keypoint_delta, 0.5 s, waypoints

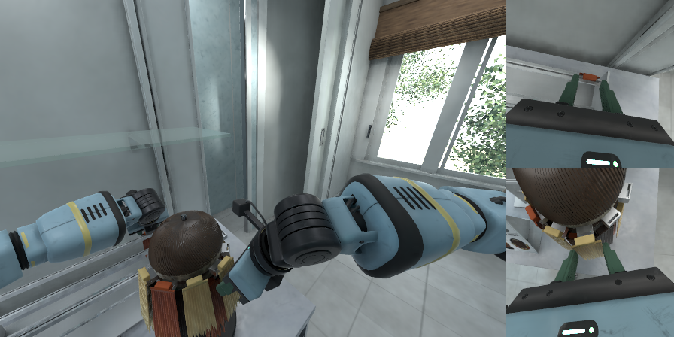R -41 317 242, -52 80 30, 50 0 87, 46. L -377 410 495, -43 77 47, 74 0 67, 39. Base. Camera 592, 0 34 94, 100 0 0

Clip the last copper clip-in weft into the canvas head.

R493501504506500510494500489 L494507504502500503502501503 B500500500
